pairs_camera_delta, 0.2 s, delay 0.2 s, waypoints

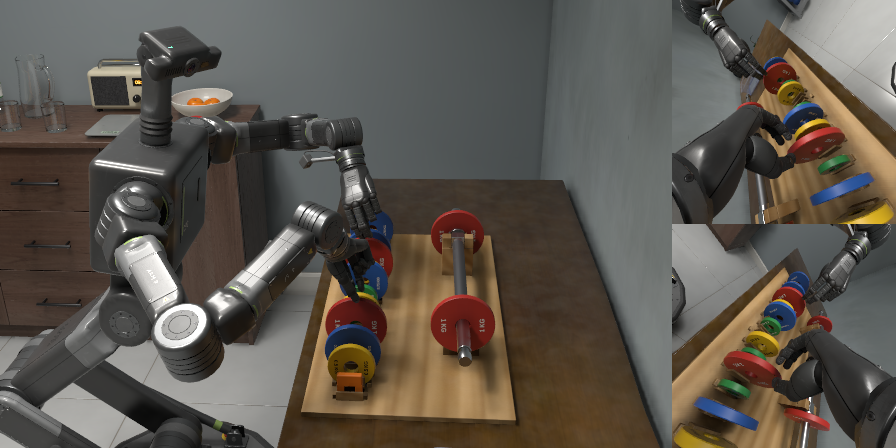R 37 128 1620, 38 85 36, 10 -42 90, 20, tips 15 29 125, 24 64 126, 7 64 125, -10 40 66, -22 39 59. L 66 14 1859, 37 86 36, 10 -42 90, 20, tips 15 -29 124, 24 -64 125, 6 -64 125, -10 -40 66, -21 -39 59. Base. Camera 951, -3 -91 -42

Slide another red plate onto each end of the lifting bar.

R: position x=+1 y=+28 z=+13 grip=-1 thumb thumb_x=+0 thumb_y=+0 thumb_z=+0 index index_x=+0 index_y=+0 index_z=+0 middle middle_x=+0 middle_y=+0 middle_z=+0 ring ring_x=+0 ring_y=-1 ring_z=+0 little little_x=+0 little_y=+0 little_z=-1 | L: position x=+1 y=+29 z=+14 rotation rx=-0.1 ry=+0.0 rz=+0.0 grip=+1 thumb thumb_x=+0 thumb_y=+0 thumb_z=+0 index index_x=+0 index_y=+0 index_z=+0 middle middle_x=+0 middle_y=+0 middle_z=+0 ring ring_x=+0 ring_y=+1 ring_z=-1 little little_x=+0 little_y=+0 little_z=+0 | base forward=+0 left=+0 turn_left=+0.0
